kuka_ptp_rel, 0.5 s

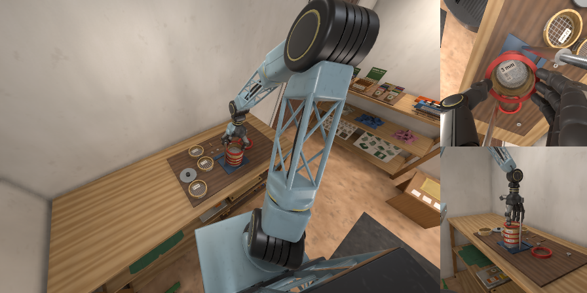R joints 32 26 25 120 -18 38 -38, 598 -98 191, -1 0 -100, 72 69 0, 89, tips 0 -56 176, 30 52 178, 0 56 178, -30 51 178. Torso joints 514. Head -17 48. Camera 16 180 884, 64 -20 -74, -29 -96 0

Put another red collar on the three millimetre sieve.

PTP_REL {A1 -0.25, A2 0.56, A3 -0.39, A4 0.37, A5 -0.47, A6 -0.89, A7 0.34}
GRIP(74.0)
